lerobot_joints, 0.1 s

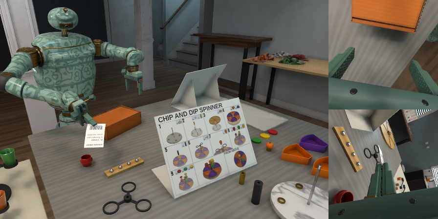R joints 87 47 -97 87 11 -52 34, 735 -301 177, 96 -8 -28, 25 -23 94, 0. L joints 91 24 -74 83 125 -127 8, 556 122 182, -1 0 -100, -100 6 1, 100. Torso joints 273. Base. Camera 1519 -812 617, -57 73 -39, 79 61 -1
{"right_j1.pos": 86.8, "right_j2.pos": 46.5, "right_j3.pos": -96.8, "right_j4.pos": 86.9, "right_j5.pos": 11.0, "right_j6.pos": -52.2, "right_j7.pos": 34.1, "right_grip.pos": 0, "left_j1.pos": 90.6, "left_j2.pos": 23.9, "left_j3.pos": -73.6, "left_j4.pos": 82.9, "left_j5.pos": 124.9, "left_j6.pos": -126.8, "left_j7.pos": 8.2, "left_grip.pos": 91, "t1.pos": 273.3, "forward.pos": 0.0, "left.pos": 0.0, "turn_left.pos": 0.0}

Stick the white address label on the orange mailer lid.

{"right_j1.pos": 86.9, "right_j2.pos": 46.1, "right_j3.pos": -96.9, "right_j4.pos": 86.6, "right_j5.pos": 11.4, "right_j6.pos": -52.5, "right_j7.pos": 33.9, "right_grip.pos": 0, "left_j1.pos": 90.4, "left_j2.pos": 24.2, "left_j3.pos": -73.3, "left_j4.pos": 82.8, "left_j5.pos": 124.7, "left_j6.pos": -126.6, "left_j7.pos": 7.7, "left_grip.pos": 91, "t1.pos": 273.2, "forward.pos": -7.6, "left.pos": -7.7, "turn_left.pos": -1.3}
